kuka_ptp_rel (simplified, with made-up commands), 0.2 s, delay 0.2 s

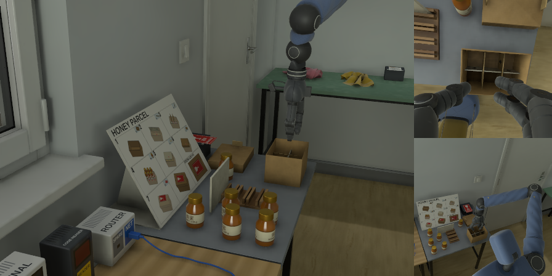R joints 111 32 -122 115 -67 6 -107, 687 -158 173, 2 -5 -100, 12 -99 5, 41, tips 0 -33 177, 15 31 178, -15 31 178. Torso joints 726. Base. Camera 350 1289 661, 38 -86 -33, -91 -41 2

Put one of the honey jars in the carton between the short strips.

PTP_REL {A1 -1.77, A2 -3.37, A3 0.16, A4 -6.86, A5 0.24, A6 1.73, A7 -2.15}
GRIP(47.9)
